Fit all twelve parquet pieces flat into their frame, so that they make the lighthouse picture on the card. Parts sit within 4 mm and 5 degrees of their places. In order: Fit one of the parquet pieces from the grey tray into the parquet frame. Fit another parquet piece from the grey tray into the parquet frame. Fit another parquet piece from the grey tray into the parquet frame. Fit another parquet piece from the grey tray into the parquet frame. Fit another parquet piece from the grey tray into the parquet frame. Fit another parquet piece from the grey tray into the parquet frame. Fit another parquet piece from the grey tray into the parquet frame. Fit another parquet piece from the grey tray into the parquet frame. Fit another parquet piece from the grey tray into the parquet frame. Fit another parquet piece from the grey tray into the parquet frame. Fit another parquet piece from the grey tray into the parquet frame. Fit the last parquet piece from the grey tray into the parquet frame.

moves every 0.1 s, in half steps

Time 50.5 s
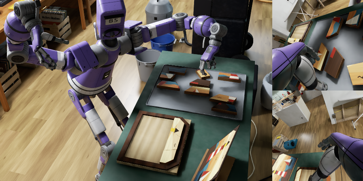C536 R418662537582557492467535413097t515488623i521606624m504606625r487607622e355688592 L590761650520597489580490559065t515493624i524413625m506413625r490460566e557722723

L505524578519532516500
L501528573518532519500
L495532567516532519500
L491534562512532519500
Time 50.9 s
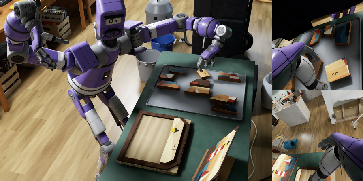C536 R418662537582557492467535412097t515488623i521606624m504606625r487607622e356688592 L589767665506600496592496539065t515493624i524413625m506413625r490460566e557723722

L488534550509528516500
L486528536505520513500
L490516519505512507500
L496506506503504503500
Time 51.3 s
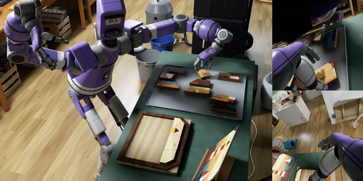C536 R418662537582557492467535412097t515488623i521606624m504606625r487607622e356688592 L586772672499600499596502527065t515493624i524413625m506413625r490460566e557724722

hold
hold
L500512500
L499526498t500497500i500503500m500503500
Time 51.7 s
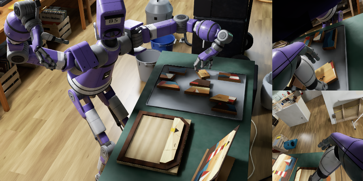C536 R418662537582557492467535412097t515488623i521606624m504606625r487607622e356688592 L586774672498600500596502527065t515493624i524413625m506413625r490460566e557725721

L499534498t500495500i500505500m500505500
L502534499499500498500i500505500m500505500
L501526502t500496500i500505500m500505500
L500516500t500496500i500505500m500505500
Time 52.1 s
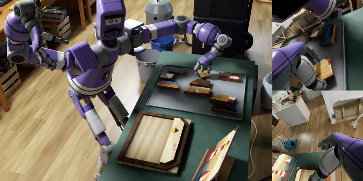C536 R418662537582557492467535412097t515488623i521606624m504606625r487607622e356688592 L586780672499600499596502527054t515488625i524419625m506419625r490460566e558726721

L500508500t500496500i500505500m500505500
Lt500501500i499500500m500500501
Lt500492499i499503499m500503499r500500499
Lt501483498i499507499m500507498r500500497
L500498500t501478496i499511498m500510497
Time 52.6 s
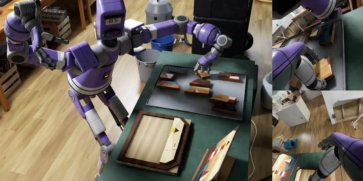C536 R418662537582557492467535412097t515488623i521606624m504606625r487607622e356688592 L586781672499600499596501527050t515486624i523421625m506421625r490460564e558726721

L500492500i499510499r500500497
L500482500t501478496i499512499m500512498r500500497
L500466500r500500497
L501454497r500500497
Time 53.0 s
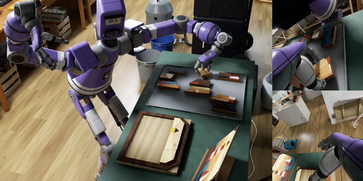C536 R418662537582557492467535412097t515488623i521606624m504606625r487607622e356688592 L586776672499600499596501527049t515486624i523422625m507421625r490460560e557726722

L507446486501492497500e504482494
L514442475500484496500m499511497r500499497e505480491
L516434459497474493500e504480488
L513428447496468489500e504480488
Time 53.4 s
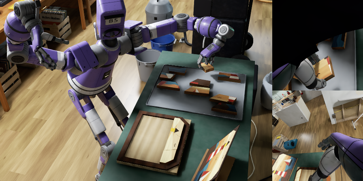C536 R418662537582557492467535412097t515488623i521606624m504606625r487607622e355688592 L589763665503600498592498540049t515486624i523422625m506422625r490459557e558722720

L507428437493464488500r500499499e501480493
L499432434491464489500e500482496
L493440429490464491500e497486499
L489450429488464492500i500512498r500499499e496486501
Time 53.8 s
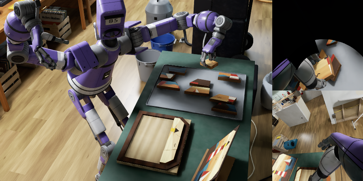C536 R418662537582557492467535412097t515488623i521606624m504606625r487607622e356688592 L589749651512599495578494563049t515486624i523422625m506422625r490458556e558718718

L484454429486464493500
L479458427485462495500
L475464428486464497500
L473468427484464498500
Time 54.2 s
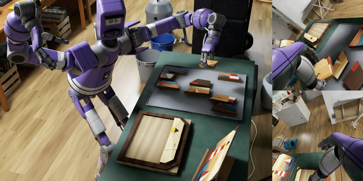C536 R418662537582557492467535412097t515488623i521606624m504606625r487607622e356688592 L585741635518598489558498581049t515486624i524422625m506422625r490457556e558716718

L470472426483464500500
L467476425484464502500
L466480427484464502500
L463482424484464504500e503486486
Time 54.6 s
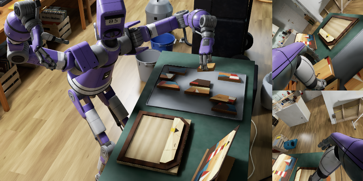C536 R418662537582557492467535413097t515488623i521606624m504606625r487607622e356688592 L578736619520597484534509594049t515486624i524422625m506422625r490457556e559715716

L461486425483464507500e503482481
L460488428486464508500
L458492428486464508500
L458496428487464510500
